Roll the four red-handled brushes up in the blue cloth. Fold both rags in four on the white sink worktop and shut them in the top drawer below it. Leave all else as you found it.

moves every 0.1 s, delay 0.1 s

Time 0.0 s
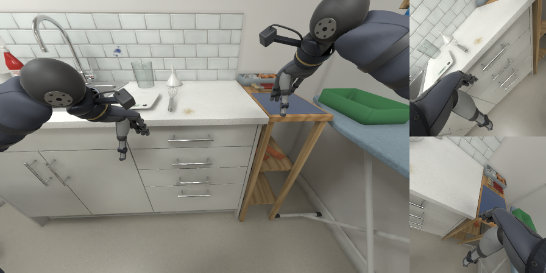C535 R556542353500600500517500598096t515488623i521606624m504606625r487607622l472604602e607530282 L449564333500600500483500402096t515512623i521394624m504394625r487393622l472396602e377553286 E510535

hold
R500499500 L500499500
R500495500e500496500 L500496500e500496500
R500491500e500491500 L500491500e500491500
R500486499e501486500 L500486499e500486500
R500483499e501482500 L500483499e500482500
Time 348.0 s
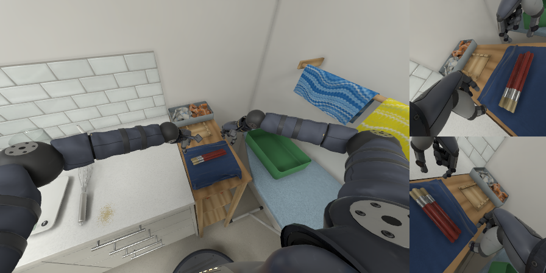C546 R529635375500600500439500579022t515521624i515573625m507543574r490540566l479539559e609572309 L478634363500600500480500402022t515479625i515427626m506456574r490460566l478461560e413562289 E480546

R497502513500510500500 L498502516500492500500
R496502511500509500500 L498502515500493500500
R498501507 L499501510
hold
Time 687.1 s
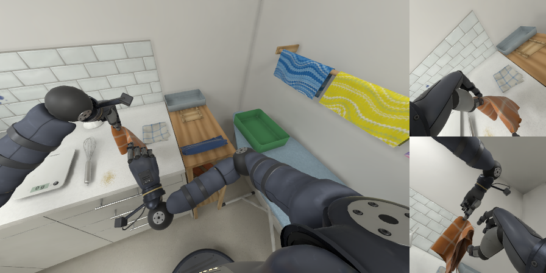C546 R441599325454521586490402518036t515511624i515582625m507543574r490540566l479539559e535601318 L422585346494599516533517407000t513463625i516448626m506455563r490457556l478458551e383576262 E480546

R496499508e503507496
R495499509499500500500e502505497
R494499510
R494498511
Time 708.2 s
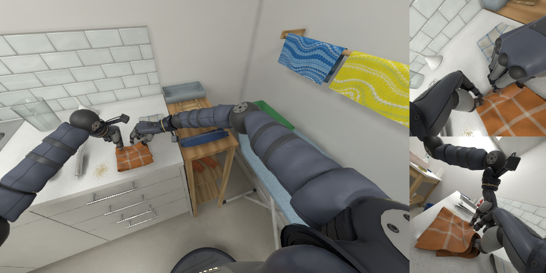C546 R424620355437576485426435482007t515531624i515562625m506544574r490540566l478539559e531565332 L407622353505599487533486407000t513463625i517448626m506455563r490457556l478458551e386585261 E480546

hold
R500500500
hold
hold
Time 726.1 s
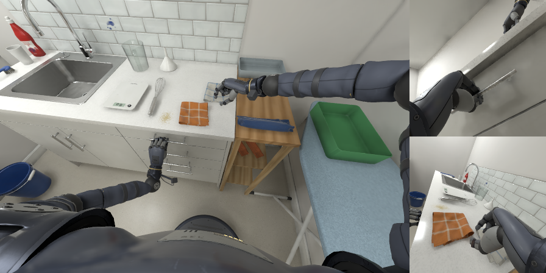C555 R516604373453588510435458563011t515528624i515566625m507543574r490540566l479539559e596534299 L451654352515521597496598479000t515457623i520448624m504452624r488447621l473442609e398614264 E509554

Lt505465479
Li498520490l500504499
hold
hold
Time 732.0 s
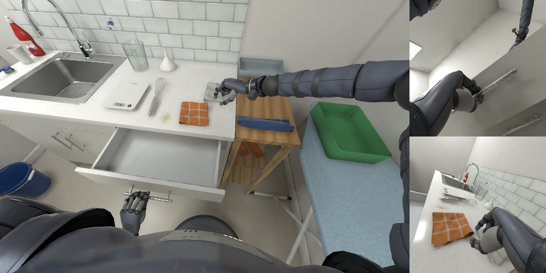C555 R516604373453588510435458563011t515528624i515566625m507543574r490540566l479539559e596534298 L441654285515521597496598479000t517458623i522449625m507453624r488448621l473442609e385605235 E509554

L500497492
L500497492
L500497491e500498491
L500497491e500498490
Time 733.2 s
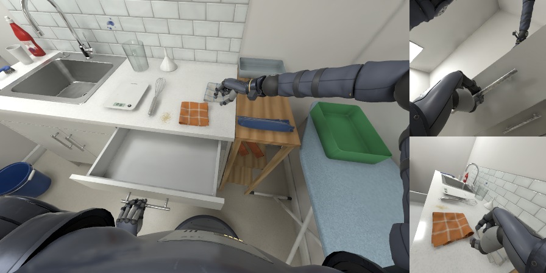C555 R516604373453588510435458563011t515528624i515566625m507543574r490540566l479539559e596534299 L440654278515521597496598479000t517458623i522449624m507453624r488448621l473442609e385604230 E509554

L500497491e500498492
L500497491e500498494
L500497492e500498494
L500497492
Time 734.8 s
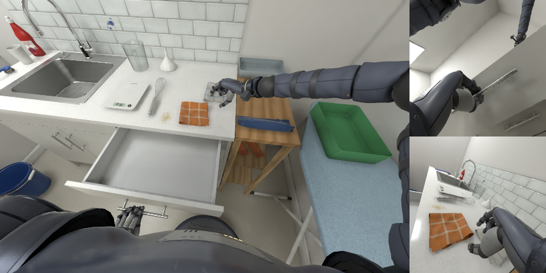C555 R513605374456589514439459568034t515513625i515581626m507543574r490540566l479539559e595535299 L439654271515521597496598479000t517458623i522449624m507453624r488448621l473442609e386603225 E509554

R489502502502508498500
R488502501501509498500
R487502502501509498500
R486502502501510497500
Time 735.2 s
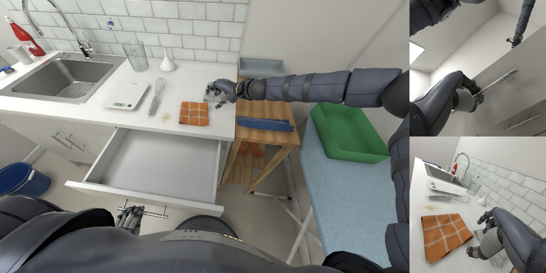C555 R508606376461590522448459575041t515508624i515585625m507543574r490540566l479539559e595540300 L439654271515521597496598479000t517458623i522449624m507453624r488448621l473442609e386603225 E509554

R485502503502511497500e494520505
R484502503502511497500e491520506
R485502503502511497500e489518506
R484501503502511497500
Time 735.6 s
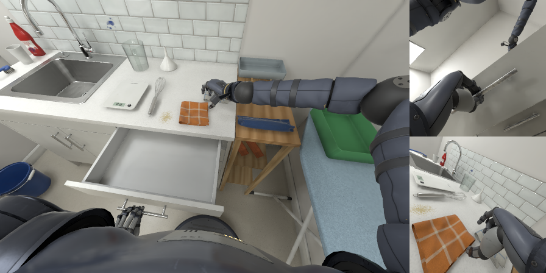C555 R502606378469591528457460581041t515508624i515585625m507543574r490540566l479539559e592546302 L439654271515521597496598479000t517458623i522449624m507453624r488448621l473442609e386603225 E509554

R484502503502512497500
R484502503502511497500
R485502503502511497500
R487503503502511497500
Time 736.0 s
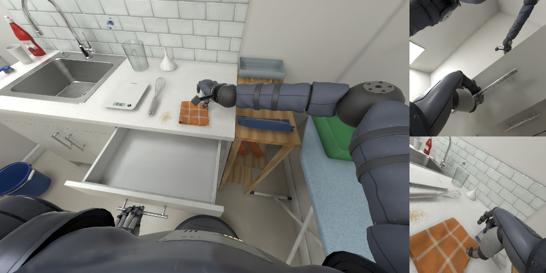C555 R496607379478591535469460586041t515508624i515585625m507543574r490540566l479539559e584551305 L439653271515521597496598479000t517458623i522449624m507453624r488448621l473442609e385603225 E509554

R488505502501510497500
R489508502501509497500
R491510501502508498500
R493512500502507498500e481507503
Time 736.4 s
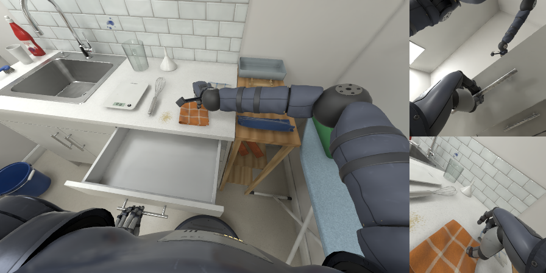C555 R490611381488591540481459589041t515508624i515585625m507543574r490540566l479539559e573556308 L439653271515521597496598479000t517458623i522449624m507453624r488448621l473442609e386603225 E509554

R494512500501507498500
R494512500501507498500
R495512499501506498500
R497506499501504499500
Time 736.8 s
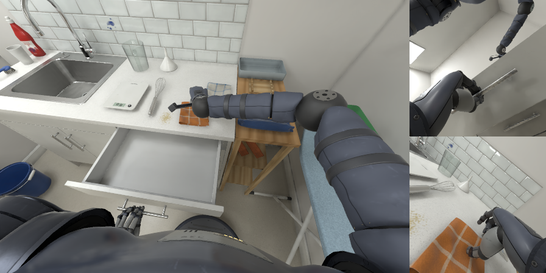C555 R488616381494591542488458590041t515508624i515585625m507543574r490540566l479539559e567558309 L439654271515521597496598479000t517458623i522449624m507453624r488448621l473442609e386604225 E509554

hold
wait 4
R501499499
R501498499 Lt504463477r500503499l499502500
hold
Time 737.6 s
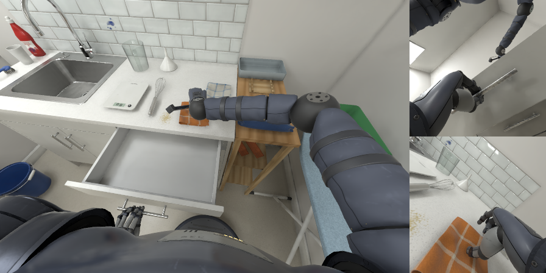C555 R488618381495591542490458590041t515508624i515585625m507543574r490540566l479539559e564560309 L439654271515521597496598479000t517458623i522449624m507453624r488448621l473442609e386604225 E509554

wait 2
R501500499
R501501499
R500502499
hold
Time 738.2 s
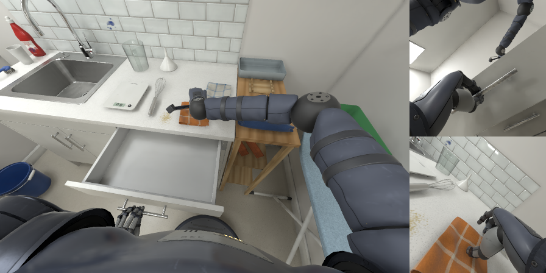C555 R488618381495591542490458590041t515508624i515585625m507543574r490540566l479539559e564560309 L439654271515521597496598479000t517458623i522449624m507453624r487448621l473442609e386604225 E509554

R500500499
R501500499 Lr501504498l500503499
R501501499
hold
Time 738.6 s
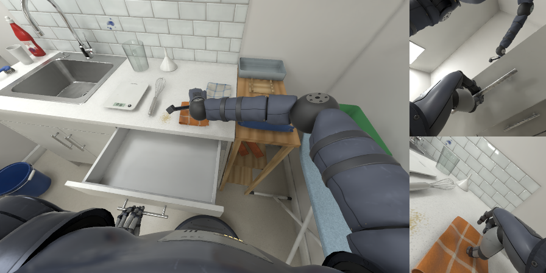C555 R488618381495591542490458590041t515508624i515585625m507543574r490540566l479539559e564560309 L439654271515521597496598479000t517458623i522449624m507453624r488448621l473442609e386604225 E509554

hold
R500500499
R500501499
hold
hold
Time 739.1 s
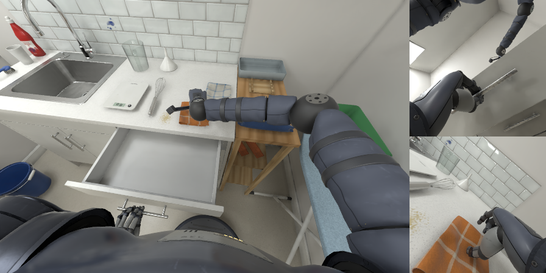C555 R488619381495591542490458590041t515508624i515585625m507543574r490540566l479539559e564561309 L439654271515521597496598479000t517458623i522449624m507453624r488448621l473442609e386604225 E509554

hold
R500500497
R500500493
R499500490t500499500
R499499490
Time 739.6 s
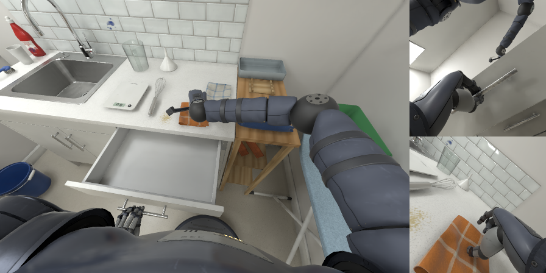C555 R487619379495591542490458590040t515509624i515585625m507543574r490540566l479539559e564561309 L439654271515521597496598479000t517458623i522449624m507453624r488448621l473442609e386604225 E509554

R499500489
R499500489
R499500490t500498500
R500500493
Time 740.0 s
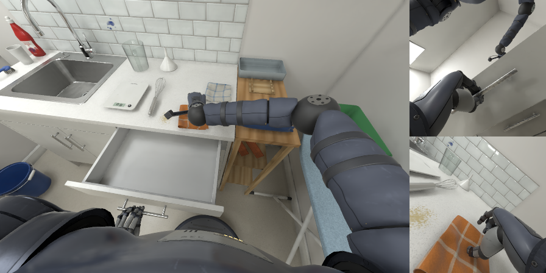C555 R487619375495591542490457590040t515509624i515585625m507543574r490540566l479539559e566562309 L439654271515521597496598479000t517458623i522449624m507453624r488448621l473442609e386604225 E509554

R500499495
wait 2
R501500500t500498500 Lt504463478r500503499l501503499
R501500499
R500500496
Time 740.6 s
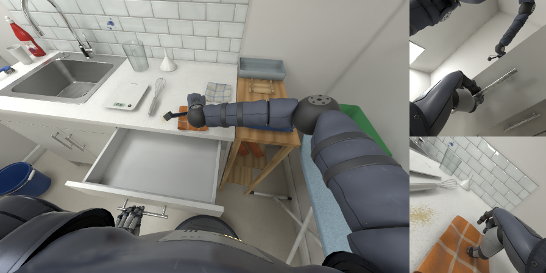C555 R486619374495591542490458590041t515508624i515585625m507543574r490540566l479539559e566562309 L439654271515521597496598479000t517458623i522449624m507453624r488448621l473442609e386604225 E509554

R499500492
R499500490e501498500 Lr501504498l500502500
R499500488e499496501
R499500487e502498500
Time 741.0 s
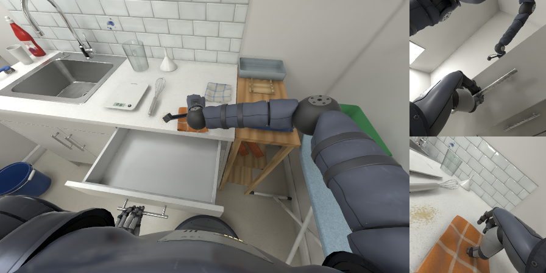C555 R486619371495591542490458590041t515508624i515585625m507543574r490540566l479539559e566562308 L439654271515521597496598479000t517458623i522449624m507453624r488448621l473442609e386604225 E509554

R498500486
R498500486t500497500
R498500485
R498500486
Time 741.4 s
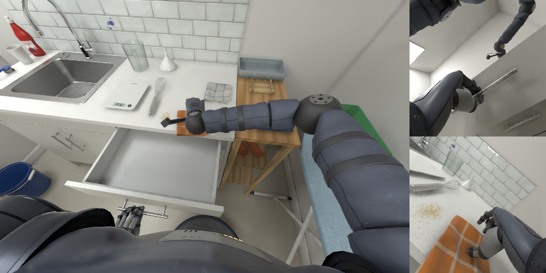C555 R485619366495590542490457590041t515508624i515585625m507543574r490540566l479539559e566561308 L439654271515521597496598479000t517458623i522449624m507453624r488448621l473442609e386603225 E509554

R499500488
R499500489
R499500491
R499500495
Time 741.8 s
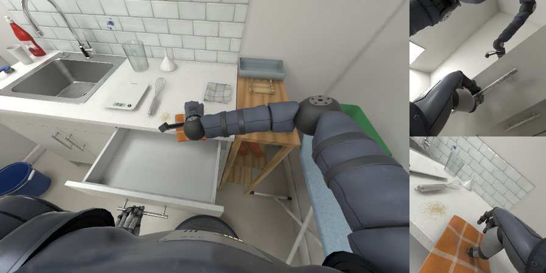C555 R485619361495591542490458590041t515508624i515585625m507543574r490540566l479539559e567562308 L439654271515521597496598479000t517458623i522449624m507453624r488448621l473442609e386603225 E509554

R500500498
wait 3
Rt501497500
R501498498t501492500i500506500
R500494496t501491499e500493501
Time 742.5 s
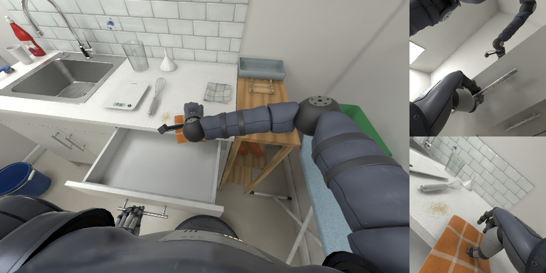C555 R484619359495591542490458590041t515508624i515585625m507543574r490540566l479539559e567562308 L439654271515521597496598479000t517458623i522449624m507453624r488448621l473442609e386603225 E509554

R499490494t500491499i500504500
R499489491t500496500
R500489489t499502501
R500492486503501500500
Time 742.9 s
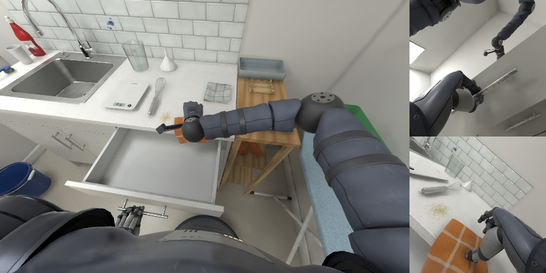C555 R484616357495591542490458590053t515499624i515591626m507543574r490540566l479539559e567560309 L439654271515521597496598479000t517458623i522449624m507453624r488448621l473442609e386603225 E509554

R499497482505501500500t500503500
R499501478506501501500t500502500
R499501477506501501500e494505500
R500502475507502500500e490506500
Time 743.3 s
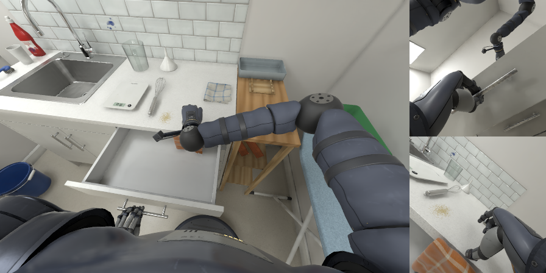C555 R484614350495588548491452587049t515502624i515591626m507543574r490540566l479539559e566561308 L439654271515521597496598479000t517458623i522449624m507453624r488448621l473442609e386603225 E509554

R499502474507502500500
R499503473507501500500e492519497
R500503475507501500500e494525495
R500505477507502501500e494527494
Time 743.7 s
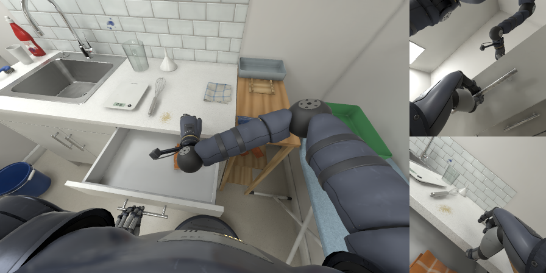C555 R483614340496582556493443582049t515503625i515591626m507543574r490540566l479539559e563566308 L439654271515521597496598479000t517458623i522449624m507453624r488448621l473442609e386603225 E509554

R500507480507502501500e494529492
R500512485508502500500e495530491
R501515489508502500500e497530489
R501516492507501500500e499529488
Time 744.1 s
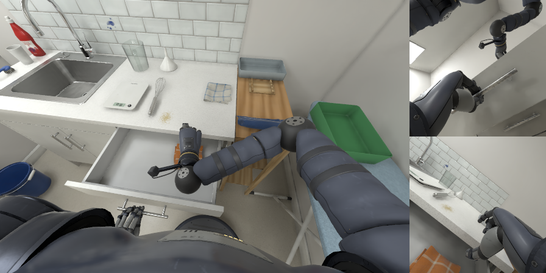C555 R483618332497576565496435576049t515503625i515591626m507543574r490540566l479539559e561578305 L439654271515521597496598479000t517458623i522449624m507453624r488448621l473442609e386603225 E509554

R501516494507501500500e500527488
R501515495506502501500e498523489 Li497519490l500503499
R501513495505501501500e498517491
R501507496e499508495
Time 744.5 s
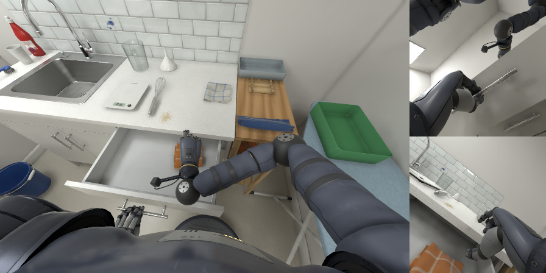C555 R483624330498569572498428569049t515503625i515591626m507543574r490540566l479539559e560589300 L439654271515521597496598479000t517458623i522449624m507453624r488448621l473442609e386603225 E509554

R501502498501500500500e500503498
hold
Li497518491
Rt500504500i500496500
